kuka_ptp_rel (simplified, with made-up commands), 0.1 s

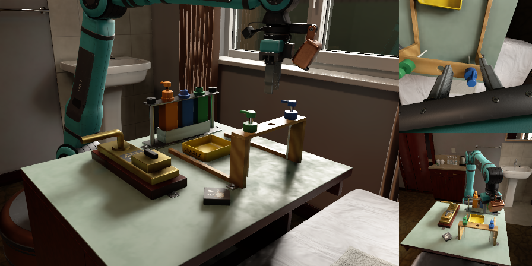R joints -19 13 82 0 86 0, 746 238 207, -1 0 -100, -33 94 1, 47. Camera 1263 -512 386, -68 65 -33, 69 73 1

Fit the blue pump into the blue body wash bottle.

PTP_REL {A1 0.01, A2 1.02, A3 -1.34, A4 0.10, A5 0.25, A6 -1.63}
